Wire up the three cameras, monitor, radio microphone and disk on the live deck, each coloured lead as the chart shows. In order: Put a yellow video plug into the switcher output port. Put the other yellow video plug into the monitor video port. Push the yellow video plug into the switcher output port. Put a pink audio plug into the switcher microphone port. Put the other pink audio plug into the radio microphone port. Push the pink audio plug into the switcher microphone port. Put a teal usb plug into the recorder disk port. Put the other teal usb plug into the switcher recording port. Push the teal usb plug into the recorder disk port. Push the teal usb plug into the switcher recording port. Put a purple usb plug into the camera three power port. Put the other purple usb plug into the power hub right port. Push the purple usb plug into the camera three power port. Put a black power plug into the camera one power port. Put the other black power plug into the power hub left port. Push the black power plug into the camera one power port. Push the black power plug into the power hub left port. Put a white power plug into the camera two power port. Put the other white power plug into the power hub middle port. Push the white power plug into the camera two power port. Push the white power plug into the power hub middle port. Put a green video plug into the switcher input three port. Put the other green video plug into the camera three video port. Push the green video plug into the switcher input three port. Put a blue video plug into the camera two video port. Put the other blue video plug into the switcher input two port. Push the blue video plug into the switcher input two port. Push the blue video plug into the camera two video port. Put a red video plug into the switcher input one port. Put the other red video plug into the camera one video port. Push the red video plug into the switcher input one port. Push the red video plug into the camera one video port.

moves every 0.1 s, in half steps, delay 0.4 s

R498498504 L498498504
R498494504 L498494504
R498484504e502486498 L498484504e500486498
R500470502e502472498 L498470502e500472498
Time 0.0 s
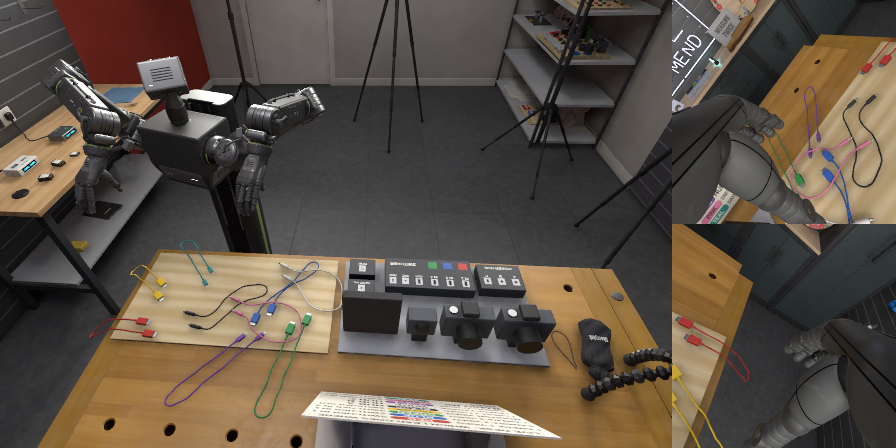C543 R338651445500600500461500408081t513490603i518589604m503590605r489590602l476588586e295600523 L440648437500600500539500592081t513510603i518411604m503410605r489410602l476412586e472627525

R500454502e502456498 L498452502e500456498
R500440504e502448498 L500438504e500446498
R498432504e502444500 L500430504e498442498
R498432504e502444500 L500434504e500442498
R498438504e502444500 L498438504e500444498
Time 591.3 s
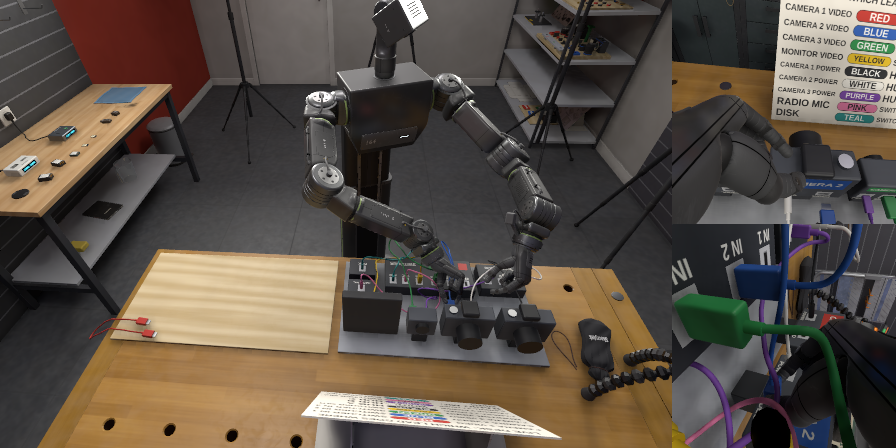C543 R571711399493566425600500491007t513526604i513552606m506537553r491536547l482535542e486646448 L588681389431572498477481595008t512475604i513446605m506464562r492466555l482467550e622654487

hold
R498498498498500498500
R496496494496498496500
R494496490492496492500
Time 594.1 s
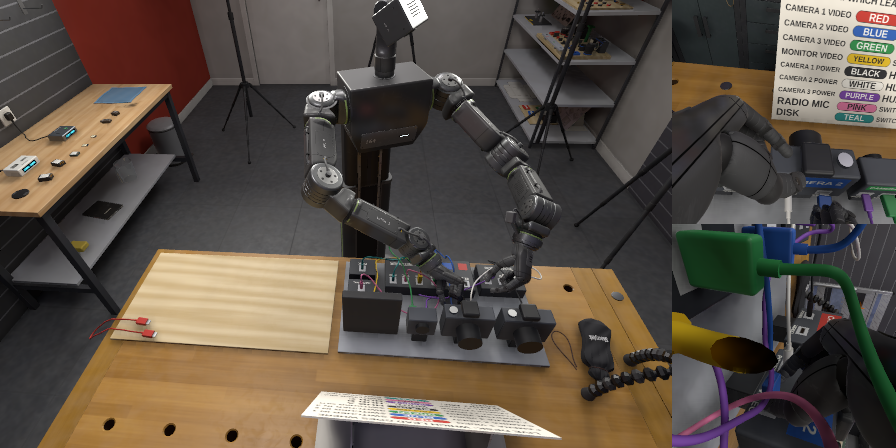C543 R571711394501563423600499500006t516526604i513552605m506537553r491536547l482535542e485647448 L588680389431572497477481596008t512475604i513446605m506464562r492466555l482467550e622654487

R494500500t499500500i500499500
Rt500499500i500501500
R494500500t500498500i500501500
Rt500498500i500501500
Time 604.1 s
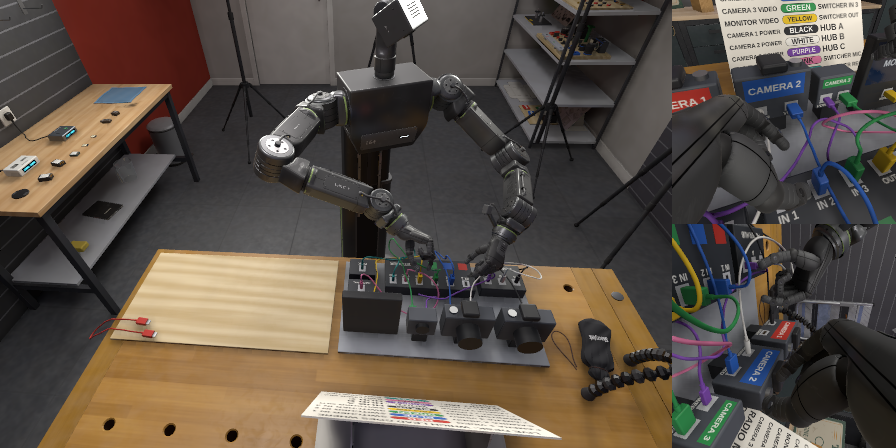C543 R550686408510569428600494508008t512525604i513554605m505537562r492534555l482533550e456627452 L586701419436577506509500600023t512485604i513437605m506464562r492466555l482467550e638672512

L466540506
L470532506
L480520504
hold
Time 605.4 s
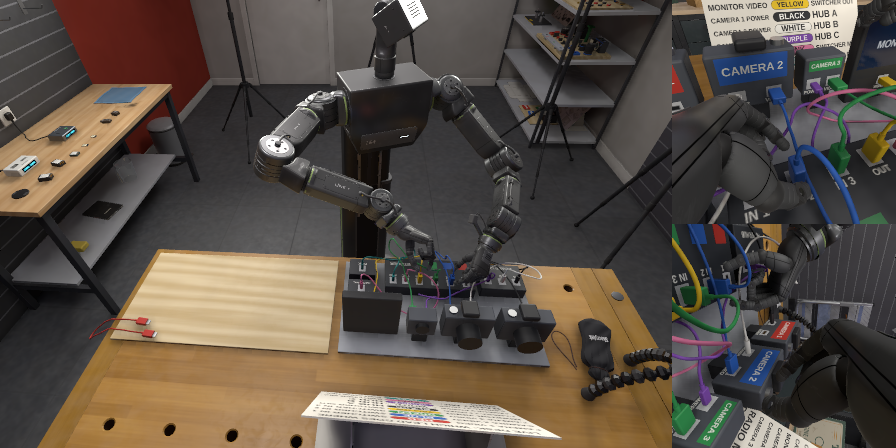C543 R550686408510569428600494508008t512525604i513554605m505537562r492534555l482533550e456627452 L578710420436577506509500600019t513483604i513439605m506464562r492466555l482467550e633677512

Lt500496500i500505500
Lt500496500i500501500
hold
Lt499500500i500503499
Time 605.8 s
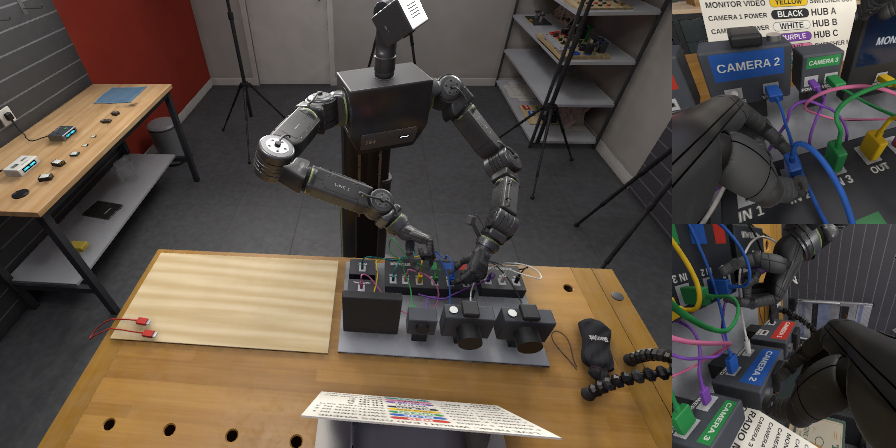C543 R550686408510569428600494508008t512525604i513554605m505537562r492534555l482533550e456627452 L578711420436577506509500600013t513479604i513444606m506464562r492466555l482467550e633677512

L496500502t500492498i501512497r500500499l500500499
Lt501483495i503520493m500500497r500500497l500500498
L496504502t503477491i505525489
L496504502l501500498
Lt503476491m500500497r500500498l501499498
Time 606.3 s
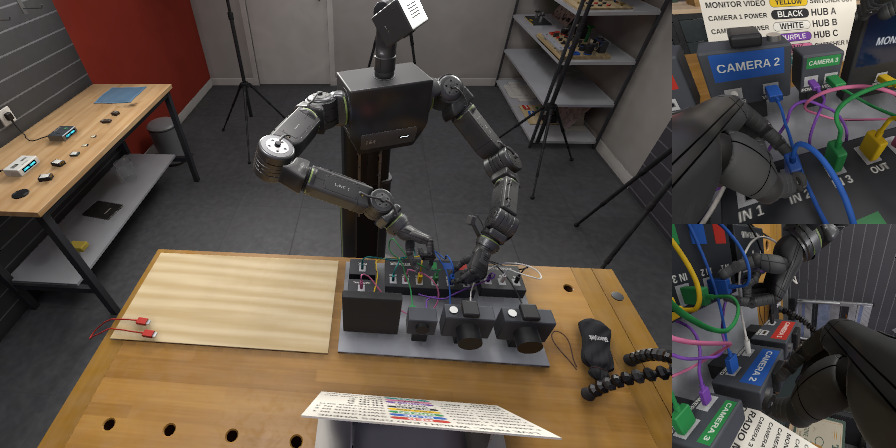C543 R550686408510569428600494508008t512525604i513554605m505537562r492534555l482533550e456627452 L578711420436577506509500600009t513476605i513446606m506464562r492466555l482467550e633677512

L498504502t502477491i504523490r500500498
Lm500500497r500500498l500500498
hold
Lm500500497r500500498l500500498
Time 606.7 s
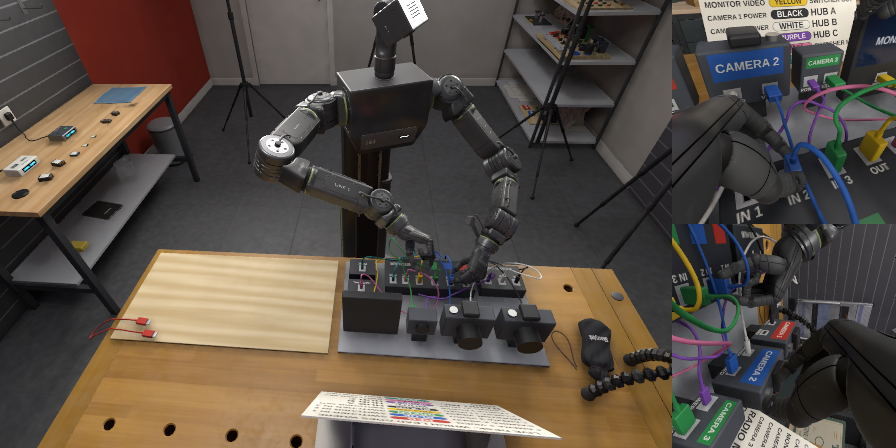C543 R550686408510569428600494508008t512525604i513554605m505537562r492534555l482533550e456627452 L577711420436577506509500600007t513475604i513448605m506464559r492466553l482467548e633677512

hold
L498500502
L498496502m500499499r500499498l500499499
L500494502
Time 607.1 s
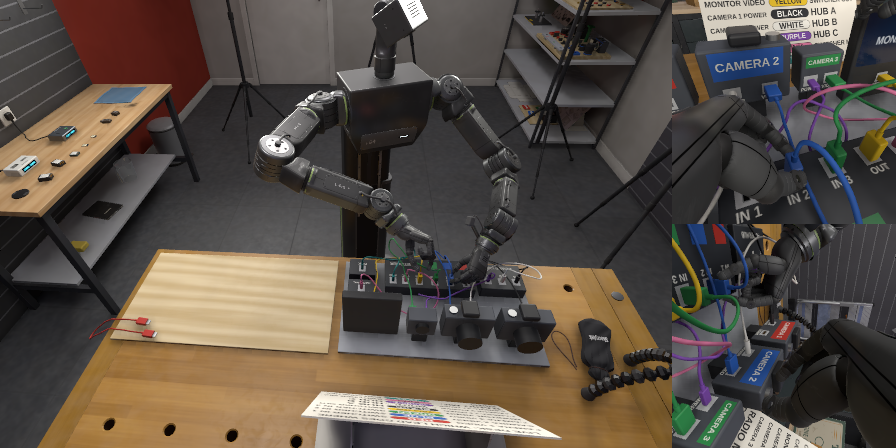C543 R550686408510569428600494508008t512525604i513554605m505537562r492534555l482533550e456627452 L577712420436577506509500600007t514475604i515448605m506463555r492466550l482467545e633677512

L500492502
hold
Lt502477491r499499499l500499499
hold
L498494502
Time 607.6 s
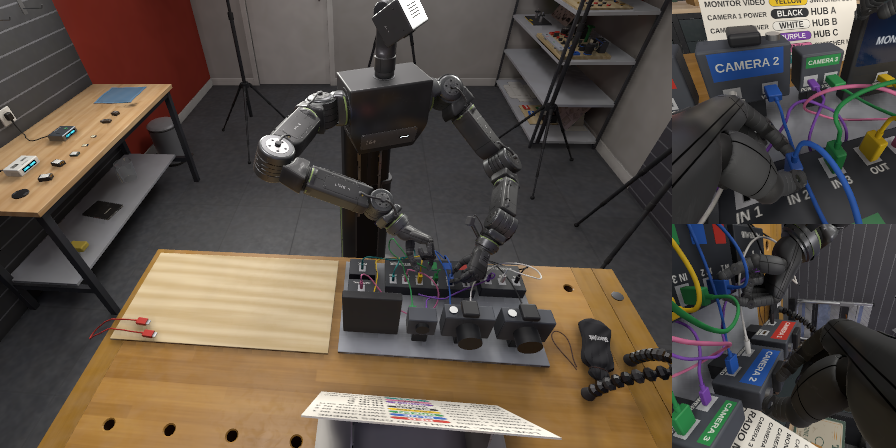C543 R550686408510569428600494508008t512525604i513554605m505537562r492534555l482533550e456627452 L577711420436577506509500600007t514475604i515448605m506463553r492465548l482466543e633677512

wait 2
Rt500497500i500503500 L498496502t503482494i502518493
Rt500491500i500509500 L500498502t501494498i500506498
Rt500489500i500511500 Lt500501500i499500500
R496498504i500508500 Lt500501500i499499500
R488496504496498498500 Lt500501500i500498500
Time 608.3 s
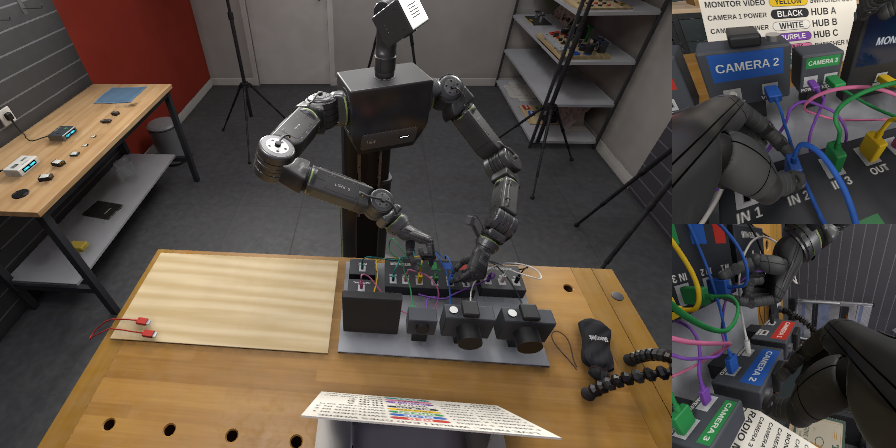C543 R550686408510569428600494508009t512524605i513555605m505537562r492534555l482533550e456627452 L577711420436577506509500600007t513475604i515448606m506462553r491465547l482465543e633677512

R476492504490496496500 L502496502t500502500i500498500
R460488504486492492500 L510486502t500505500i500494500m500500501r500500501l500501501
R448484502482490490500 L520470500t500510500i499490500m500501505r500502503
R436482502480486488500 L534448500498502496500i499491500m500501506r500501505l500502504
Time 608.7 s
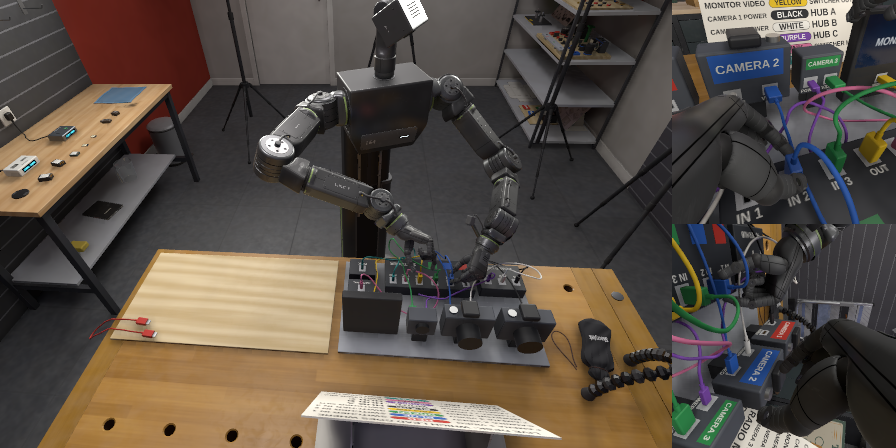C543 R550686408510569428600494508024t512514605i513565605m505537562r492534555l482533550e456627452 L577711420436577506509500600011t513477604i514446606m506462553r491465547l482465543e633677512

R428482499476484490500 L542430498492504492500t500505500m500501506r500501503
R422482497476482490500 L524416500480512476500m499500504r500500502
R418484495476480492500 L498412504466520460500m499500503r500499503l501500504
R416488493478478496500 L472414508456528444500
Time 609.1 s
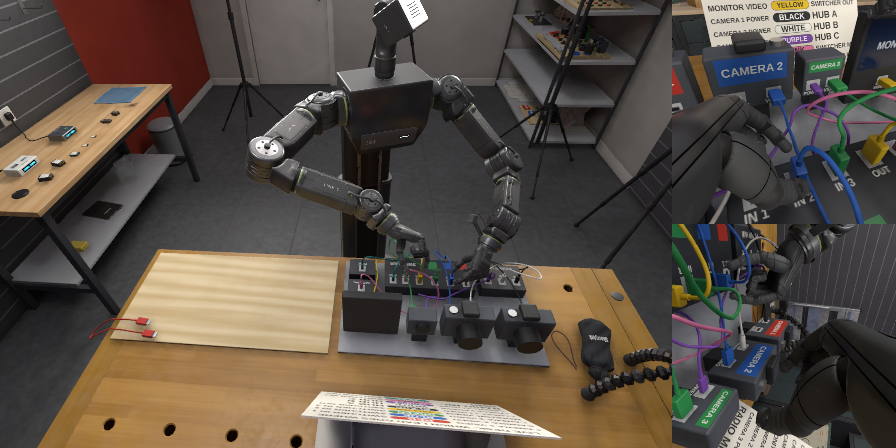C543 R543683408517562423599490514025t512513605i513566605m505537562r492534555l482533550e446631456 L580708420436577506509500600023t513485604i514437606m506464557r491466550l481466544e634676512

R414490489480476498500 L456424512450530438500m500500501r500500503
R414490487482476502500 L450434514448530436500
R416492485484476504500 L450446516448530436500
R418492485486476506500 L450456518448530436500
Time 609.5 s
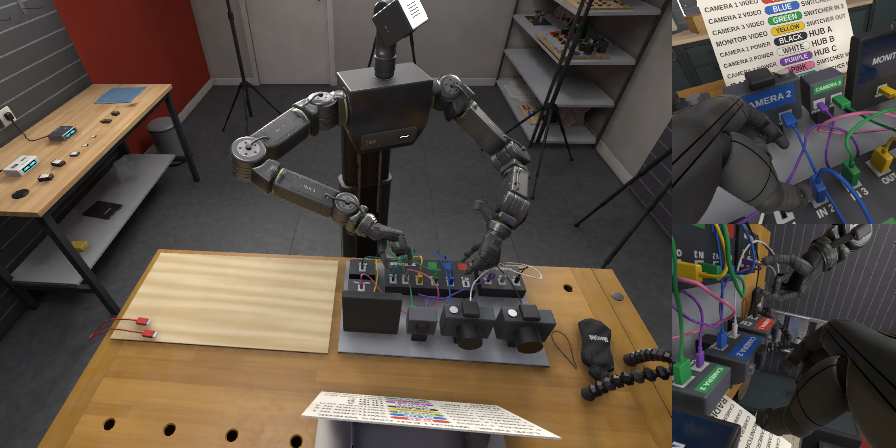C543 R533681407527552419596488524025t512513605i513566605m505537562r492534555l482533550e436634463 L583696420448585500516509598025t513487604i513435606m505464562r491466553l482467548e638671512

R418490485488476508500 L450464518451530434500r500500501e492482476
R420488483490476510500 L450472518451530434500
R422486485490476512500 L450474516453530432500
R428488487492478512500 L450476514455530434500
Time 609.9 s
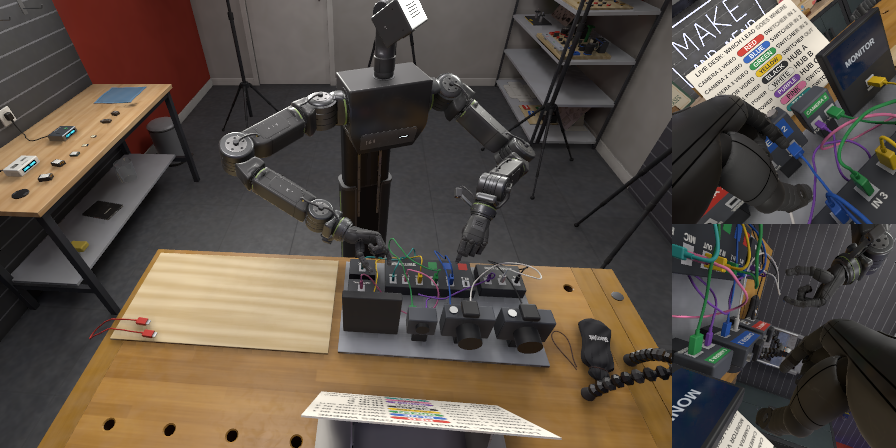C543 R518679405538544419592492539025t512513605i513566605m505537562r492534555l482533550e425635473 L576686421483596478541527587025t513487604i513435606m505464562r491466555l482467550e639666508

R434488489494480512500 L452476512456530436500
R446488492496482512500 L458478510462526444500
R456488494498486510500 L466482508470522452500
R472490496 L478488506480514470500
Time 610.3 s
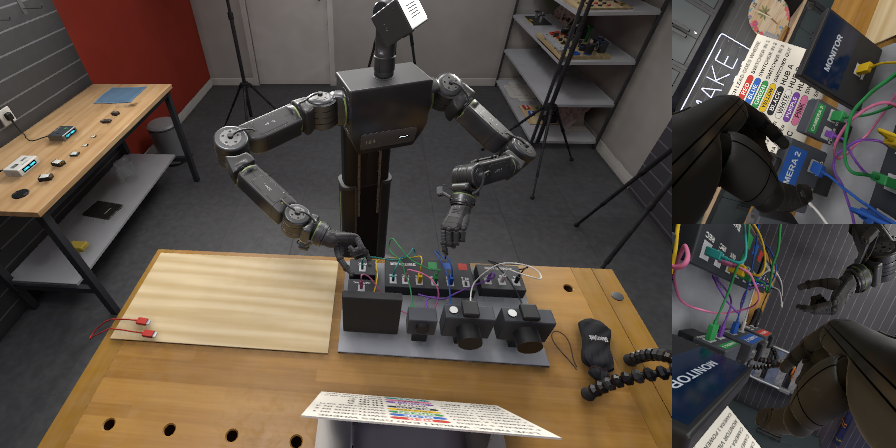C543 R506677402547541422586499551025t512513605i513566605m505537562r492534555l482533550e422632478 L569682422512588454565528571025t513487604i513435606m505464562r491466556l482467550e637664504

L490492504490508484500
hold
hold
hold
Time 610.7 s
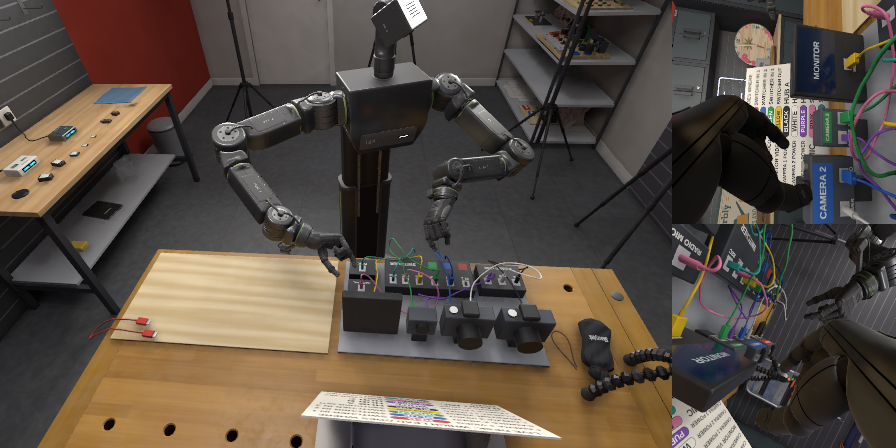C543 R498676400551543425581505558025t512513605i513566605m505537562r492534555l482533550e421631479 L563678422528572437580519557025t513487604i513435606m505464562r491466556l482467550e634663500

hold
hold
R504498502
L504500504
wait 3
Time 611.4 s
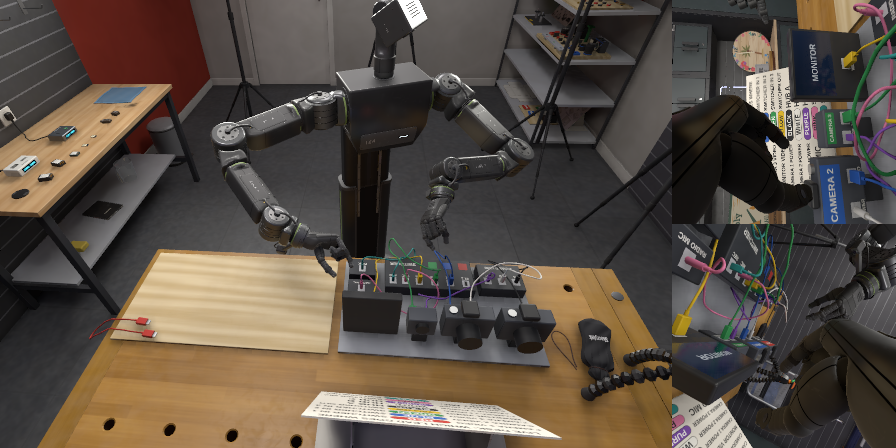C543 R497675400551543425581505558025t512513605i513566605m505537562r492534555l482533550e421631479 L562678422529571436581518556025t513487604i513435606m505464562r491466556l482467550e633662499

hold
B499499500
L502498502 B498496501
B495491503
B492486505
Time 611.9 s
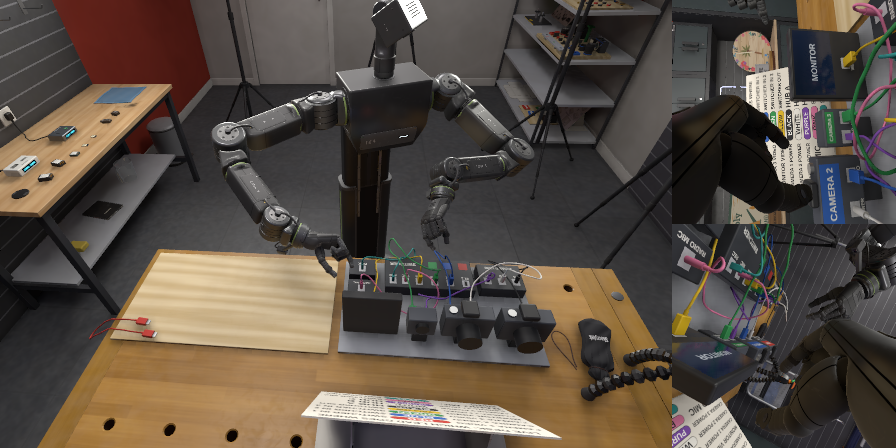C543 R498675400551543425581505558025t512513605i513566605m505537562r492534555l482533550e421631479 L563678422529571436581518556025t513487604i513435606m505464562r491466556l482467550e634662499

B488481506
B486477508
R498498504 B483472509
B481468511
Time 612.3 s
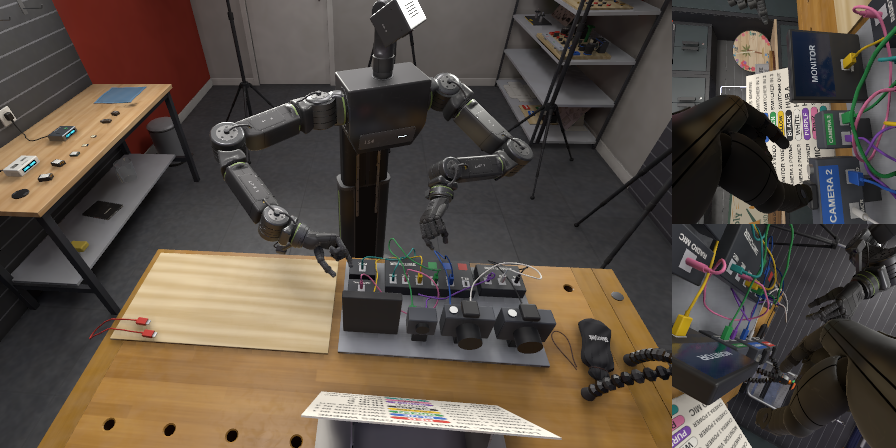C543 R497675400551543426581505559025t512513605i513566605m505537562r492534555l482533550e420631479 L562678423529571436581518556025t513487604i513435606m505464562r491466556l482467550e632662500

B478464512
B476460513
B474455514
B472451516
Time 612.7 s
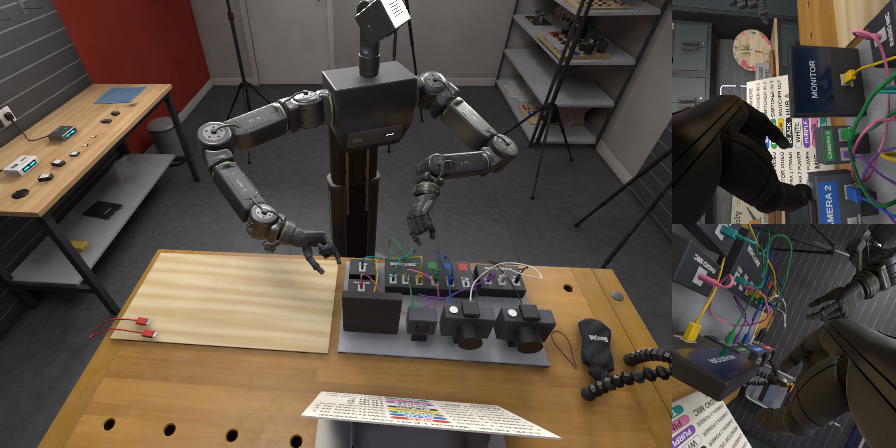C543 R489675403553543427579505561025t512513605i513566605m505537562r492534555l482533550e411631480 L553678427531571436579518558025t513487604i513435606m505464562r491466556l482467550e623662505

B470448517
B468445518
B466443519
B465440520
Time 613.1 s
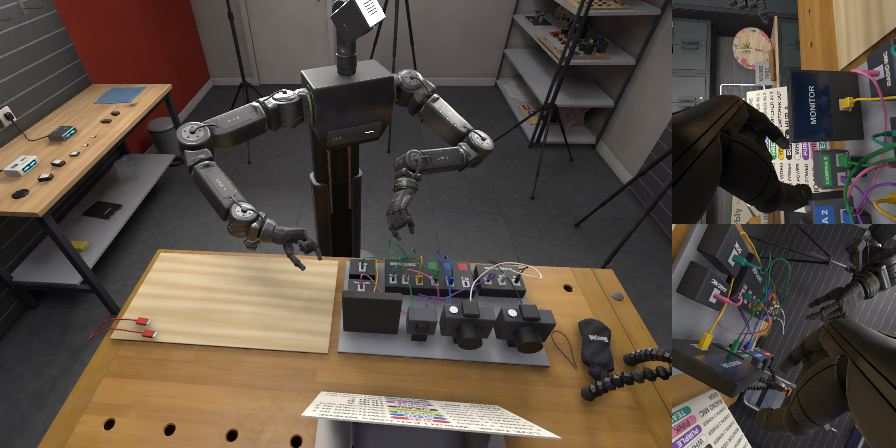C543 R474675407556543429577505564025t512513605i513566605m505537562r492534555l482533550e391631480 L537678434533571438577518562025t513487604i513435606m505464562r491466556l482467550e601662516

B463438521
B462435521
B462434522
B461433522
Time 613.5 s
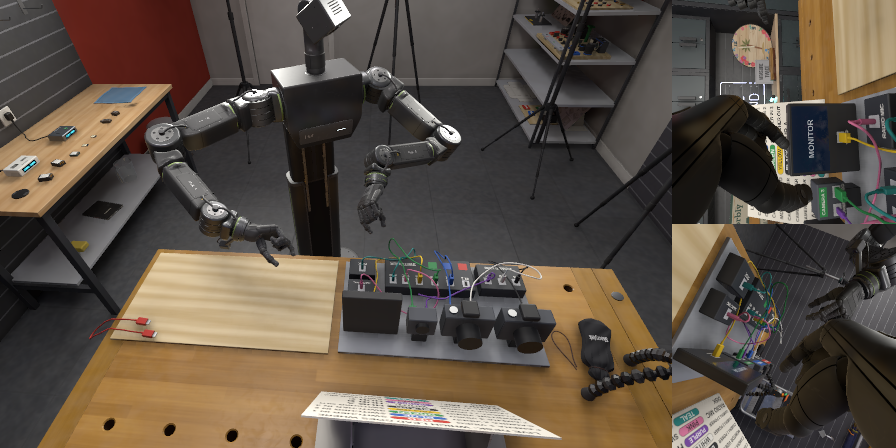C543 R456675411560543432573505568025t512513605i513566605m505537562r492534555l482533550e369631480 L517678442537571440573518566025t513487604i513435606m505464562r491466556l482467550e577662527

B460432522
B460431522
B461431523
B461432523
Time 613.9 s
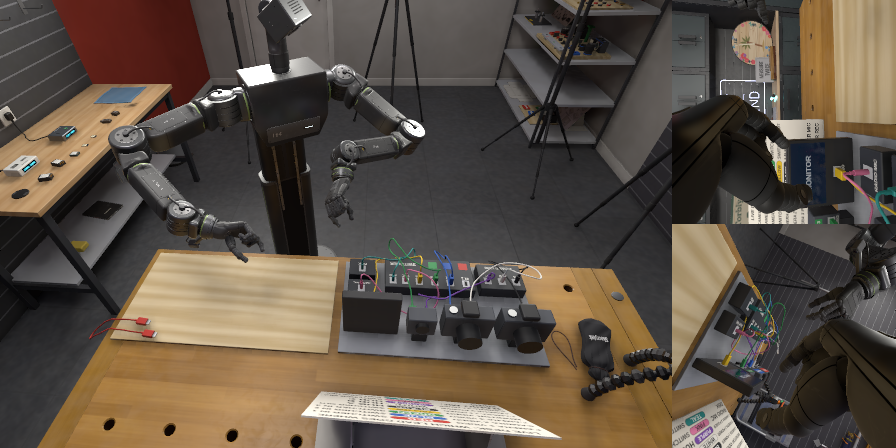C543 R437675415564543436569505572025t512513605i513566605m505537562r492534555l482533550e350631479 L497678448540571442570518570025t513487604i513435606m505464562r491466556l482467550e556662535

B460432522
B461433522
B462434522
B463436521
